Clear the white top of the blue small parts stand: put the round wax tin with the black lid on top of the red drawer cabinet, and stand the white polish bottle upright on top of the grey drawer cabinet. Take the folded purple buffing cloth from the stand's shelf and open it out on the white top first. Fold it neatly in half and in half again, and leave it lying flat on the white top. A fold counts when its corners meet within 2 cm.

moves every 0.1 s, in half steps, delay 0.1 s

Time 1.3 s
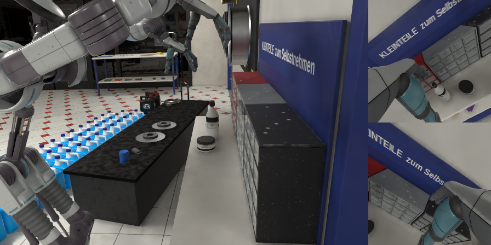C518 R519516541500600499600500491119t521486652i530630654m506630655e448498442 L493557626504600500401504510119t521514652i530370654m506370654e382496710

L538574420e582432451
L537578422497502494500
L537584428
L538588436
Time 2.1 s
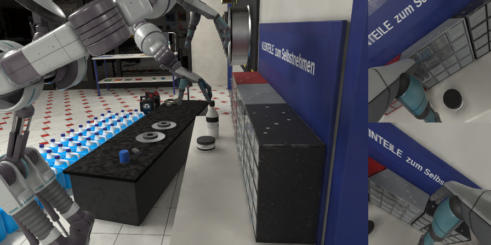C518 R519517541500600499600500491119t521486652i530630654m506630655e448497442 L509592601508600500401508510119t521514652i530370654m506370654e420486689

L539602474
L539598476
L535582480
L526564485
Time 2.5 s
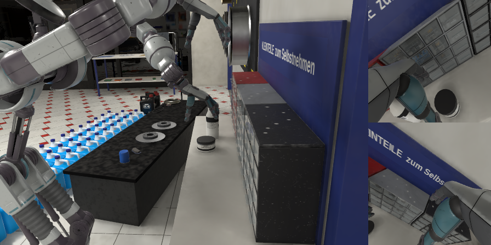C518 R519517541500600499600500491119t521486652i530630654m506630655e448497442 L517613595508600500401508510119t521514652i530370654m506370654e434495681

L515538492
hold
L502502500
hold
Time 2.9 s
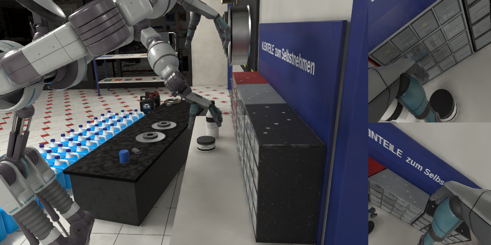C518 R519516541500600499600500491119t521486652i530630654m506630655e448497442 L518616595508600499401508510119t521514652i530370654m506370654e437498680

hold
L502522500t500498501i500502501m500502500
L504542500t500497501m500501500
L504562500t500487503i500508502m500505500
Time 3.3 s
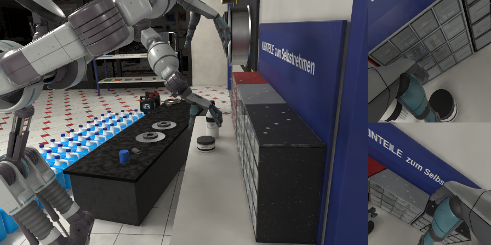C518 R519517541500600499600500491119t521486652i530630654m506630655e448497442 L519621595508600499401508510119t522511653i530373654m506371654e439501679

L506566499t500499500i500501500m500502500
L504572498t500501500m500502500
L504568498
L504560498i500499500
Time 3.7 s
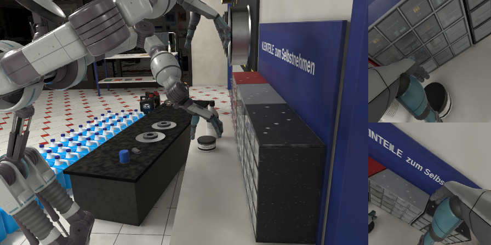C518 R519516541500600499600500491119t521486652i530630654m506630655e448497442 L520635594508600499401508510117t521510653i530373654m506372654e444510677

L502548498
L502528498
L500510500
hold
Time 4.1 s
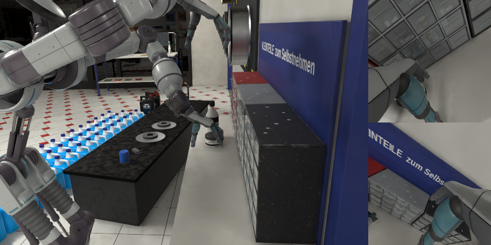C518 R519517541500600499600500491119t521486652i530630654m506630655e448497442 L520640594508600499401508510117t521510653i530373655m506373654e446515676

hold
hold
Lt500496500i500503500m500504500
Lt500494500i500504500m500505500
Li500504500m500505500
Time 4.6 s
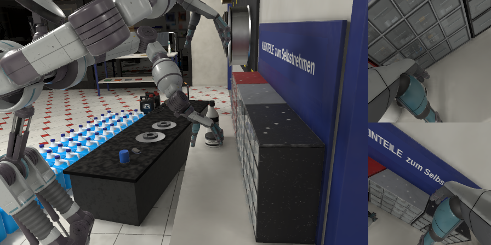C518 R519517541500600499600500491119t521486652i530630654m506630655e448497442 L520640594509600499401509510110t522507653i530377655m506376654e446515676

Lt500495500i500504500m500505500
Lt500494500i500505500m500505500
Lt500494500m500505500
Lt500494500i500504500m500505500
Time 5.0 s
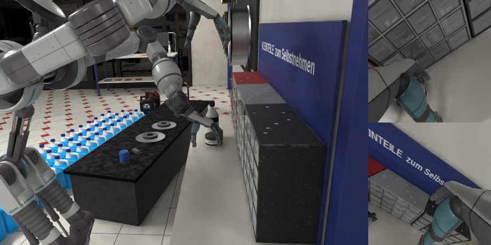C518 R519516541500600499600500491119t521486652i530630654m506630655e448497442 L520640594509600499401509510099t522501653i530382655m506381654e446515676

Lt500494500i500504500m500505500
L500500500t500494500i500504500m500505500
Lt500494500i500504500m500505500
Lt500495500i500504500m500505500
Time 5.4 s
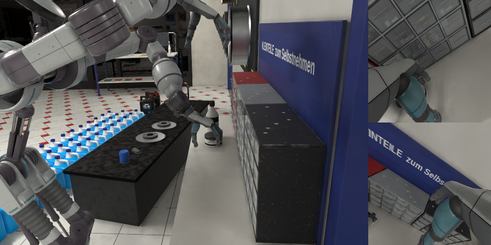C518 R519516541500600499600500491119t521486652i530630654m506630655e448497442 L520640594509600499401509510087t522494653i530386655m506386654e446515676

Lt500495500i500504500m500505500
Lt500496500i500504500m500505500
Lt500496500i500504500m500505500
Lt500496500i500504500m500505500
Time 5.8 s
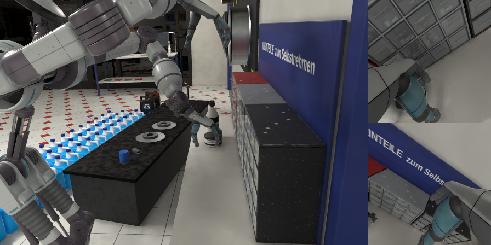C518 R519516541500600499600500491119t521486652i530630654m506630655e448497442 L520640594509600499401509510076t522488653i530392655m506392654e446515676

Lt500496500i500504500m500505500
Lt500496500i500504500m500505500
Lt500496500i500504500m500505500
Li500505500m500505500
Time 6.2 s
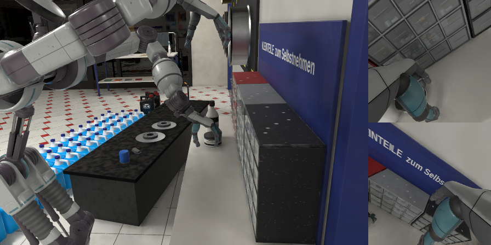C518 R519516541500600499600500491119t521486652i530630654m506630655e448497442 L520640594509600499401509510067t522484653i530396655m506397654e446515676

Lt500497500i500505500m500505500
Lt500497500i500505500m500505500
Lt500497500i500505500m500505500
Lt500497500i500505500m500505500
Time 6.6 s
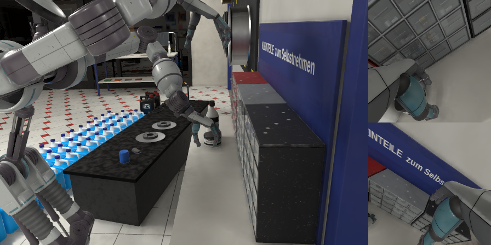C518 R519516541500600499600500491119t521486652i530630654m506630655e448497442 L520640594509600499401509510058t522480653i529402655m506402655e446515676

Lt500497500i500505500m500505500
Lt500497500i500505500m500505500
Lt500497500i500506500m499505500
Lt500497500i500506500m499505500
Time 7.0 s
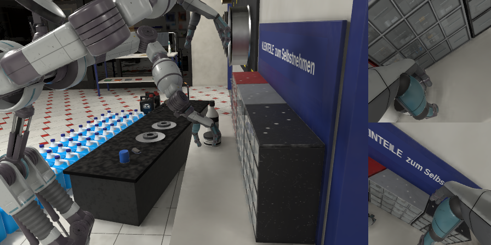C518 R519516541500600499600500491119t521486652i530630654m506630655e448497442 L520640594509600499401509510047t522477653i529409655m506408655e446515676

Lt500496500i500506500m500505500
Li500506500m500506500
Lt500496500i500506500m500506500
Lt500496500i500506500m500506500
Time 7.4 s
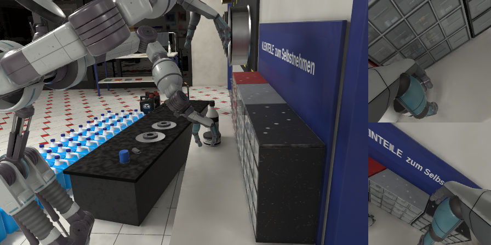C518 R519516541500600499600500491119t521486652i530630654m506630655e448497442 L520640594509600499401509510038t522473653i529416655m506414655e446515676

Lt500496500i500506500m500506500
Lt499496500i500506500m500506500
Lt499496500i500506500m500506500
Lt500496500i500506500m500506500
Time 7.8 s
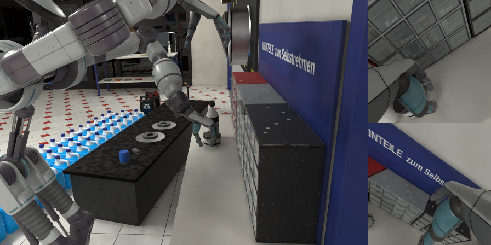C518 R519516541500600499600500491119t521486652i530630654m506630655e448497442 L520640594509600499401509510026t521469653i529423655m506421655e446515676

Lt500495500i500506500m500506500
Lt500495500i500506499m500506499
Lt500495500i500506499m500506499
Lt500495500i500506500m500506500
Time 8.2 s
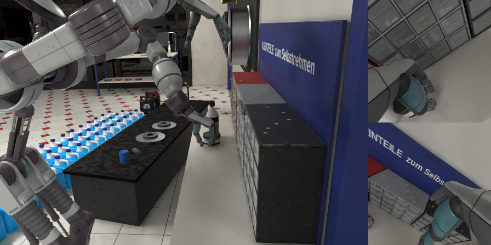C518 R519516541500600499600500491119t521486652i530630654m506630655e448497442 L520640594509600499401509510014t521463653i529430655m506428655e446515676

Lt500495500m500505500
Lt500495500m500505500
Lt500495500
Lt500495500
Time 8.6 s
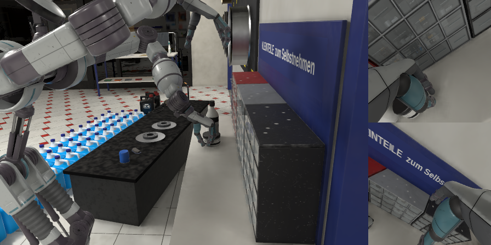C518 R519516541500600499600500491119t521486652i530630654m506630655e448497442 L520640594509600499401509510003t522458653i529435655m506434655e446515676

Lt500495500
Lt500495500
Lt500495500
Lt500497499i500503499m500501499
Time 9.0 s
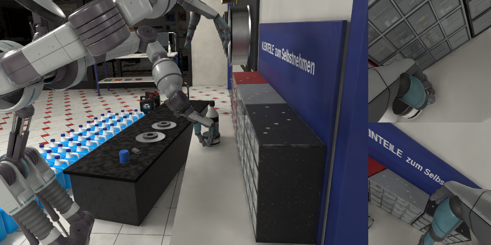C518 R519516541500600499600500491119t521486652i530630654m506630655e448497442 L520640594509600499401509510000t522452654i529435655m506435655e446515676

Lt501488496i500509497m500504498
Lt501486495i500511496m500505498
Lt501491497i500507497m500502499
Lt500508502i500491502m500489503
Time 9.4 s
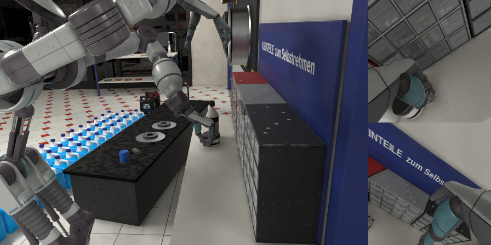C518 R519516541500600499600500491119t521486652i530630654m506630655e448497442 L520640594509600499401509510000t521449653i530436655m506439653e446515676

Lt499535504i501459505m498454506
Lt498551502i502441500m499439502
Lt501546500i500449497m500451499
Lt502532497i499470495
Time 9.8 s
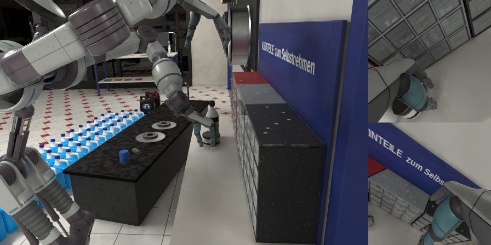C518 R519516541500600499600500491119t521486652i530630654m506630655e448497442 L520640594509600499401509510091t520494656i531383657m505382657e446515676

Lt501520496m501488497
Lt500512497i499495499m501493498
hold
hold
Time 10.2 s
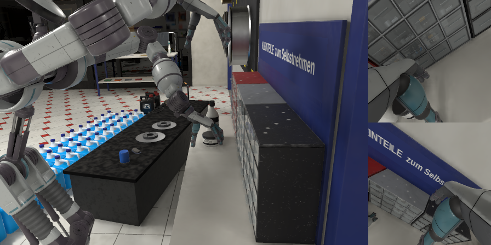C518 R519516541500600499600500491119t521486652i530630654m506630655e448497442 L520640594509600499401509510119t521513652i530371654m506371655e446515676

L519498508i500499500
L536494520
L540494535502500498500
L531496544506500499500
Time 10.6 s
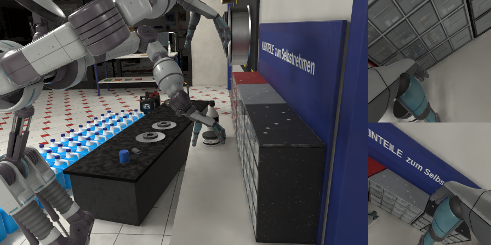C518 R519516541500600499600500491119t521486652i530630654m506630655e448497442 L525639598509600500401509510119t522514652i530370653m506370654e446514676

L520500551510500499500
L514500554510498497500
L506504551510498499500
L505502543510500499500
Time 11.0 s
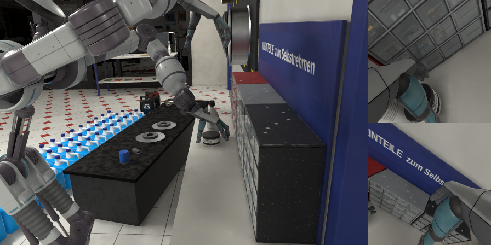C518 R519516541500600499600500491119t521486652i530630654m506630655e448498442 L528640607510599506401509510119t522514652i530370653m506370654e444513678

L505500525
hold
hold
hold
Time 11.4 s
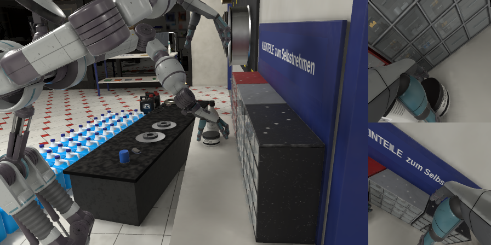C518 R519516541500600499600500491119t521486652i530630654m506630655e448497442 L529640612510599509401509511119t522514652i530370653m506370654e443512678

hold
Lt500494501i500502500m500502500
Lt500491501i500505501m500505500
L500500500t500491501i500506501m500505500
Lt500493500i500507500m500505500
